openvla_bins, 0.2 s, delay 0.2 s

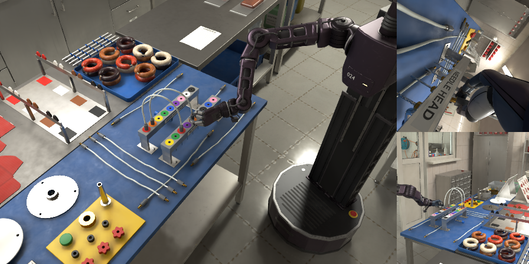R -20 -58 1367, -86 -13 50, -46 64 -61, 8, tips 6 30 103, 19 50 106, 8 51 106, -9 36 47, -19 36 43. Base. Camera 1077, 0 -68 -73

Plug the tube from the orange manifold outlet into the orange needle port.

128 122 121 128 128 128 0 128 128 128 128 128 128 128 128 127 128 128 128 128 128 128 128 128 128
